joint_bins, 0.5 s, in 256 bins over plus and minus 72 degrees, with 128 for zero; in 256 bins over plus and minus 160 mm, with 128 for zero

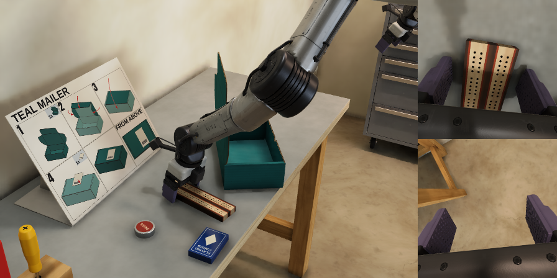R joints -33 3 61 106 49 -68 137, 102 -584 151, 47 -14 -87, -27 -96 1, 94. L joints 9 53 -49 76 50 -37 13, 378 454 18, 25 -4 -97, -16 -99 0, 86. Torso joints 635. Base. Camera -205 1327 778, 43 -75 -50, -86 -50 1

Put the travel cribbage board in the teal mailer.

128 128 128 128 128 128 128 255 128 128 128 128 128 128 128 102 128 128 128 128
